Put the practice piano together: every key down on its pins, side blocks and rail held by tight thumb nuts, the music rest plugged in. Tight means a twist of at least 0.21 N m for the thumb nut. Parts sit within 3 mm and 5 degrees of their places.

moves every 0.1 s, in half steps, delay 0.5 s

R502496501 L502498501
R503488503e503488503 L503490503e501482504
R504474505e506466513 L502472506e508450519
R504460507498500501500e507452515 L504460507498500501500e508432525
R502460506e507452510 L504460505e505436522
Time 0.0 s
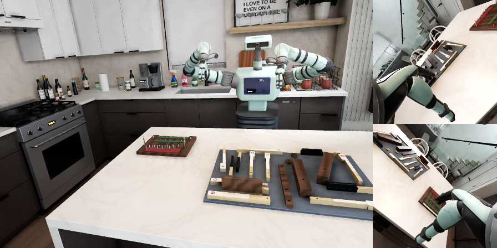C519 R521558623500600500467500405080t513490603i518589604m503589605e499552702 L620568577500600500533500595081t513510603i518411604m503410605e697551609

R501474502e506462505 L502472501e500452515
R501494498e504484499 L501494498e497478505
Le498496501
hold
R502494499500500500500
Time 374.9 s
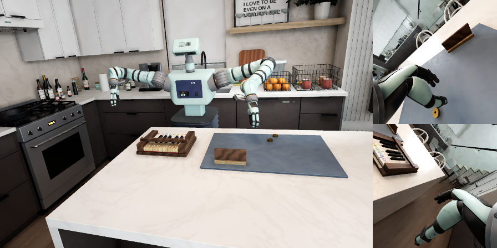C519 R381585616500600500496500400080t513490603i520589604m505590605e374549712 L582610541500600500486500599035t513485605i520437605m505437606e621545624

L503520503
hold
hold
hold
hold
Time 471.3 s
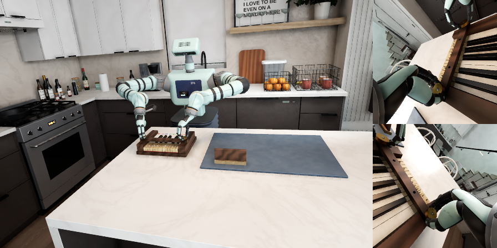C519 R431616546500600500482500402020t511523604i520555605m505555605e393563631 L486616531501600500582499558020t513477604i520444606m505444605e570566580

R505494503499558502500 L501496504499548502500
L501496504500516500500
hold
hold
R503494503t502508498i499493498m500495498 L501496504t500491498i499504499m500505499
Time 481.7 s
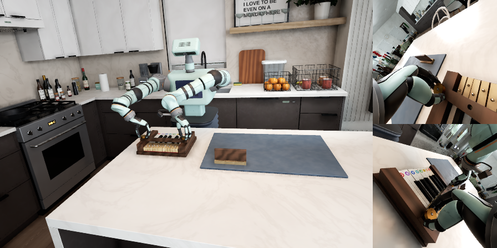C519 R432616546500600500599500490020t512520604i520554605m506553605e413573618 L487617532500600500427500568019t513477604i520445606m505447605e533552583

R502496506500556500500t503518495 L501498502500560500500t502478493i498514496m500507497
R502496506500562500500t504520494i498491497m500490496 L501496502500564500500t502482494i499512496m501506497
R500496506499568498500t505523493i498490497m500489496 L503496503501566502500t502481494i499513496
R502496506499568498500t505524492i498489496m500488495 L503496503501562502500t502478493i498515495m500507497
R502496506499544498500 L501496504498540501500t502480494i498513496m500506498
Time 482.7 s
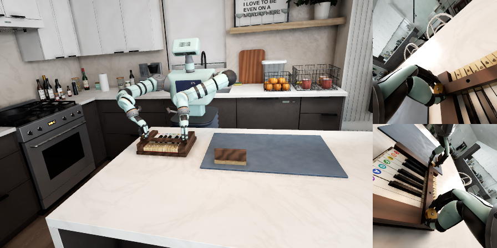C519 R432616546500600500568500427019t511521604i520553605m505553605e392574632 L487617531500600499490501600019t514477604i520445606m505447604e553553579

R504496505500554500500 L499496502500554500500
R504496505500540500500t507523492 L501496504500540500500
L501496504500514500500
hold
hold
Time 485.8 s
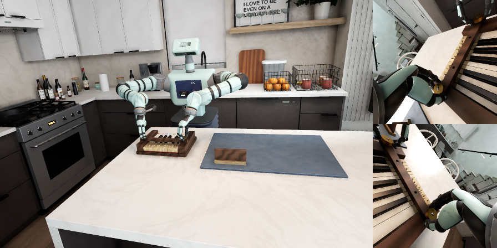C519 R432616547499600500502500400025t512518604i520556605m506557606e390566633 L486616531500600500559500581024t516480605i522442606m504444605e568558580

Rt500501500 Lt499500500
hold
hold
hold
hold
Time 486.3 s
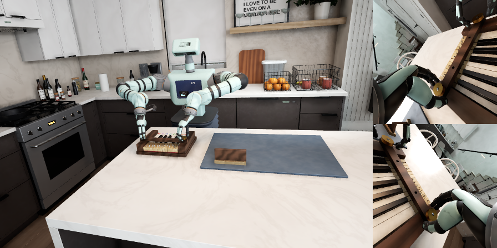C519 R432616547499600500502500400037t513514604i520564605m506564605e391566633 L486617531500600500559500581037t513486605i520436605m505436605e568558580

R500498500
hold
R500496500
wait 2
R501480504t500501500i500499500m500498500 L501484504t500498500i500502500m500502500
R499466504500496500500t500505500i500497500 L501472504500498500500t500494500i499503500
R499468504500482500500t500501500i500499500 L501470504500490500500t500498500i500501500
R501480502500466500500t500506500i500497500m500498500 L499474504500480500500
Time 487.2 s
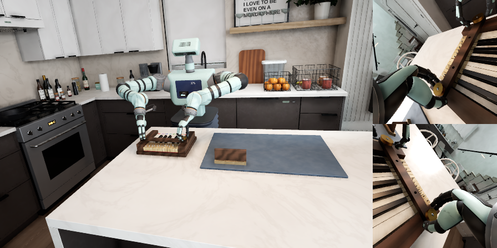C519 R432616546499600500502500400036t513515604i520564605m506564605e391566633 L486617531500600500559500581037t513486605i520436605m505436605e568558580

R501490502499456498500t500499500i500501500m500500501 L499484502500474500500
R499496502500450500500m500501500 L499494502500474500500t500501500
R499496502500448500500m500501500 L499500502500478500500
R501498504500446500500 L501502502500484500500
R503498503500446500500
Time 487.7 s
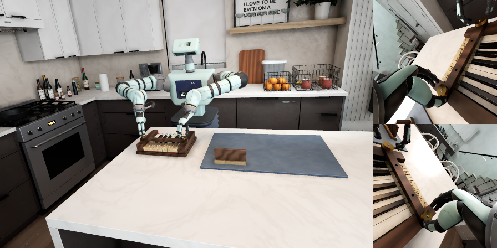C519 R432611547499600500512500401032t513517604i520562605m506562605e390565633 L487612531499600500554500584032t513482605i520438605m505438605e567555580

R501496502500448500500
R501496502500448500500
R501498504500448500500
R501498504500454500500
R501498504500462500500
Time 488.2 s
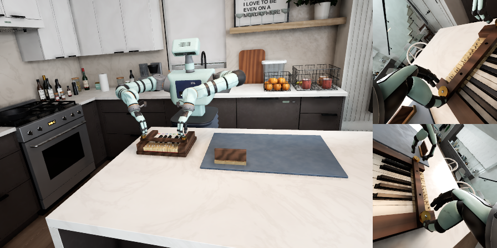C519 R431611547500600500557500418033t513516604i520563605m506563605e391570633 L486611531499600500537500593034t513484605i520437605m505438605e564553580

R501500504498470501500
R501502504498480501500
R503500503500490500500
hold
hold
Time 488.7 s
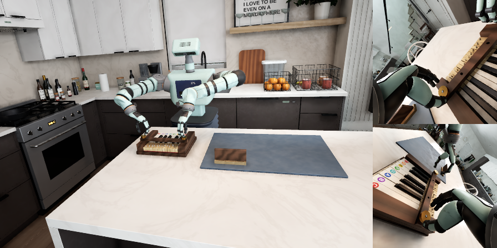C519 R431611547501600500588499452034t513516604i520563605m506563605e398574627 L486611531499600500537500593034t513484605i520437605m505438605e564553580

hold
hold
R499496502501518502500 L501498504500458500500
R501496502501534502500e475492520 L501498504500416500500
R499496504500526500500 L497496503499400498500e405474503
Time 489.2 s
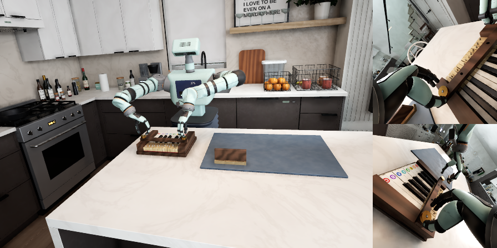C519 R432611547501600500593499464034t513516604i520563605m506563605e401574625 L486611531499600500537500593034t513484605i520437605m505438605e564553580

R497498505 L497496503499406498500
R497504503 L499502504498440499500
R499508502 L501508504
R502510501 L502512501
R505512503 L504514501
R503512503 L503510503
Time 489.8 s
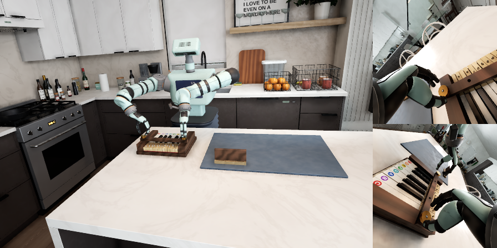C519 R432611547500600500586500449034t513516604i520563605m506563605e397573628 L486612532499600501479499598034t513484605i520437605m505438605e548548581

R501508504 L501506504
L501504502
R501500502 L501502502
hold
hold
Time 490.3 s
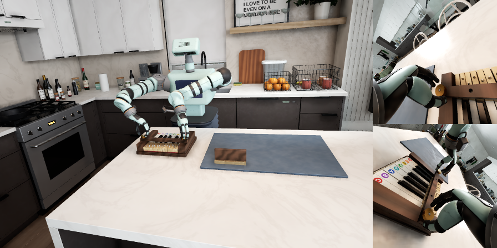C519 R431615547500600500586500449034t513516604i520563605m506563605e397575628 L486615532500600499463500593034t513484605i520437605m505438605e545550581

hold
L502498501
R502498506
hold
hold
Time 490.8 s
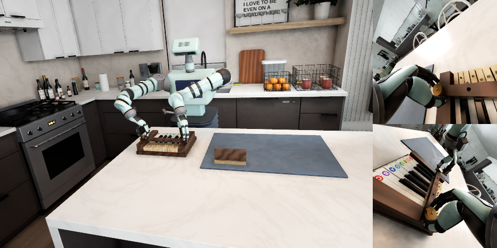C519 R431616547500600500586500449034t513516604i520563605m506563605e397575628 L486616532500600499463500593034t513484605i520437605m505438605e545550581

R502496501
hold
Rt500502500i500497500m500497500 Lt500497500i500503500m500502500
Rt500505500i500495500m500495500 Lt500495500i500505500m500504500
Ri500495500 L501498502t500495500i500505500m500504500
Rt500504500i500495500m500495500 Lt500495500i500505500m500504500
Rt500503500i500495500m500495500 Lt500495500i500505500m500504500
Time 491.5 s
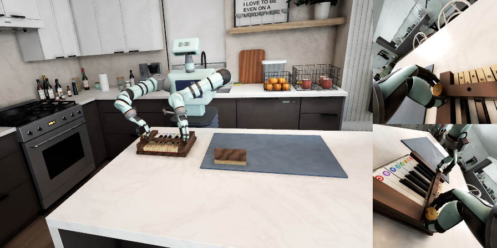C519 R431616547500600500586500449034t513516604i520563605m506563605e397575628 L486617532500600499463500593034t513484605i520437605m505438605e545551580

Rt500503500i500495500m500495500 Lt500495500i500506500m500504500
Ri500498499m500498499 Lt500495498i499503499m500502499
Rt501513497i499494498m499495498 Lt501485495i498507497m500506497
Rt502522493i498490497m499491496 Lt502476491i498511496m500510496
Rt502524491i498488496m499489495 Lt502475491i498512496m500510496
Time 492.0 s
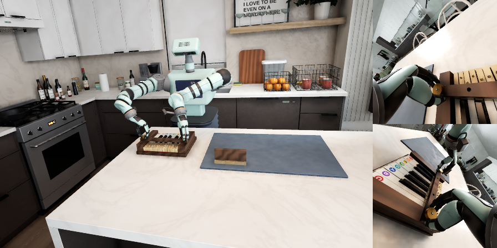C519 R431616547500600500586500449023t513521604i520557606m506557605e397575628 L486617531500600499463500593023t513478605i520443606m505442605e545551580

Rt502524491i498486496m500488495 Li498513496m500511496
Ri498485495 L502494501t503476491
hold
Rt503523491
hold
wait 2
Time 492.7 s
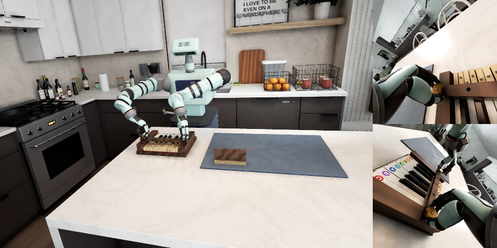C519 R431616547500600500586500449019t513524604i520556605m505555605e397575628 L486617531500600500463500593020t513476604i520445605m505444605e545551580

hold
L502494501
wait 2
R501496504500536500500 L502494501500534500500
R503496503500564500500 L502494501500562500500
R504496505498546501500 L505494503500546500500
L502494501500518500500
hold
Rt507524491i498487496 Lt498476490
R501496502500504500500 L503494503501504502500
R501496502500518500500 L503494503500518500500
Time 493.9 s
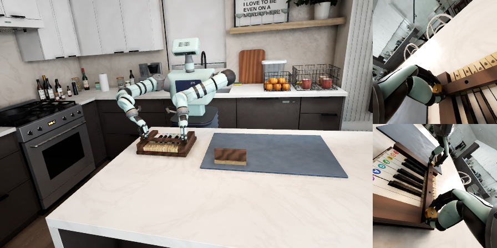C519 R431616547500600500567500426018t510524604i520555605m506555605e391573633 L486617531500600500491500600018t517476604i520445605m505445604e553552580

R501496504500530500500 L502494501500530500500t496476491i499511497
R501496504500524500500 L502494501498522501500
hold
Rt508524491 L502494501500502500500
Lt494477490
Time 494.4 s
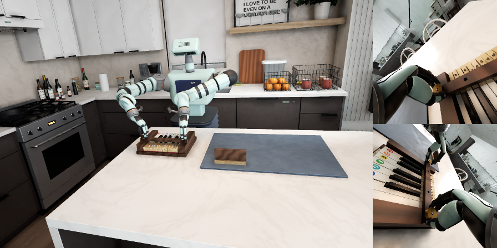C519 R431616547500600500562500421018t511524604i521555605m506555605e391573633 L486617531500600500498500600018t517476604i519445605m505445604e555553579

hold
R503496503500504500500 L502494501501504502500t493476490
R503496503500518500500 L502494501501518502500
R503496503500530500500 L502494501500530500500e519504501
R503496503500522500500 L505494503500524500500t492477491i499510497
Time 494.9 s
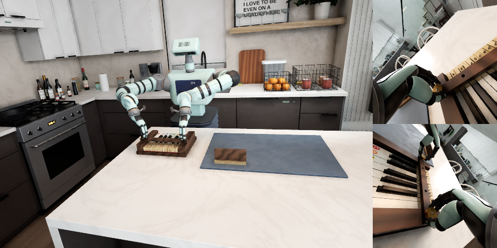C519 R431616547500600500553500415018t511524604i521555605m506555605e390571634 L486617531500600500508500600017t518476604i520446605m505445604e557554579

Rt508524490i497486495
L502494501t490477490
hold
R503496503500504500500 L504494501500504500500
R503496503500520500500 L504494501500520500500t489477491
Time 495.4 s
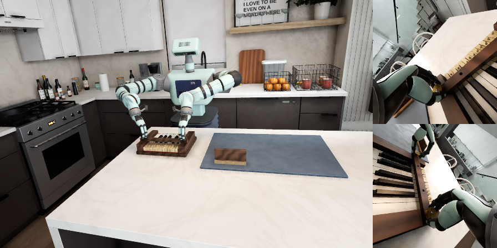C519 R431616547500600500540500408018t511524604i521555605m506555605e389570634 L486617531500600500523500597017t518475604i520446605m505445604e560554579

R503496503501532502500t509524491 L505494503500532500500
R503496503501524502500 L507494502500524500500
Lt488477490i498507497
hold
hold
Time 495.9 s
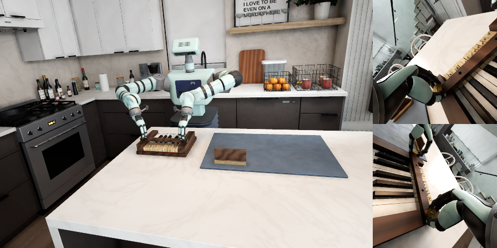C519 R431616547501600500534500406018t512524604i521555605m506555605e389569634 L485617531500600500529500596017t518475604i521447605m505445604e562555579

R503496503500518500500 L506494500500518500500
R503496503500532500500 L506494500500534500500
R502496501498524501500 L508494500498524501500
R502496501i496484495 L510494497t490481491i500504499m500513495
L508494498500502500500
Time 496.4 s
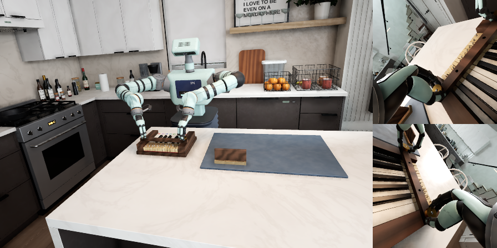C519 R431616547500600500525500403018t513524604i521555605m506555605e389567634 L485617532500600500539500592017t518475604i520447605m504444604e564555580

R501496502501502502500
hold
Li500502500
Rt504518494i499487496m499493497 Lt496487495i500501500m499510496
Rt501506498i500495499m500498499 Lt497495499m500504499
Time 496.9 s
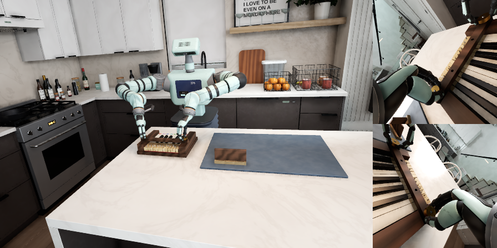C519 R431616547500600499510499400018t515524604i520556606m506554605e390566634 L485617532499600500553500585013t515472603i520450604m506443605e566557580

Rt500499500i500501500m500501500 Lt500501500i500500499m500499500
Rt500499500i499502500 Lt499501500i500499500m500499500
Rt500498500i499502500m500502500 Lt498501500i500498500m500498500
Rt500498500i499502500m500502500 Lt498502500i500498500m500498500
Rt500494500i500505500m500506500 Lt497507500i500493500m500494500
Rt499493500i500506499m500508500 Lt496511500i500488501m500493500
Ri500504499 Lt496512500i499488501m499496500
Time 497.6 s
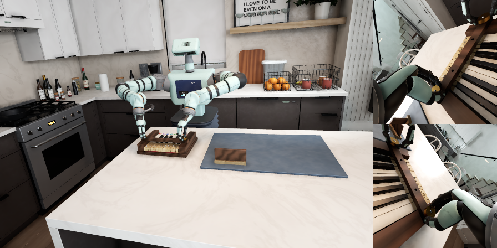C519 R431616547500600500509500400022t515522604i520558606m506555605e390566634 L486616531500600500553500585016t517474604i521449604m506441605e566557580

Rt499497500 Lt498507500i499493501m499500500
Lt499502500i499498500
Lt500499500
Rt499500500
Ri500499500
